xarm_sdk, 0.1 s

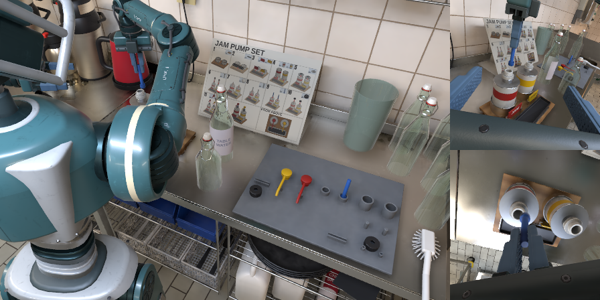R 583 -40 260, 0 0 -100, 13 -99 0, 10. L 498 168 273, 24 -97 -10, -97 -24 -1, 110. Base. Camera -400 -401 819, 73 6 -68, 7 -100 0
right.set_servo_cartesian([582.8, -39.9, 260.0, 179.9, -0.1, 7.3])
right.set_gripper_position(74)
left.set_servo_cartesian([498.4, 168.1, 273.0, -173.2, -84.3, -83.1])
left.set_gripper_position(850)
base.move(0.0, 0.0, 0.0)

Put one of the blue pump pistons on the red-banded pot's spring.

right.set_servo_cartesian([583.9, -27.4, 256.5, 180.0, -0.4, 7.3])
right.set_gripper_position(1)
left.set_servo_cartesian([498.3, 167.5, 273.2, -172.9, -84.3, -83.4])
base.move(0.0, -0.1, 0.0)
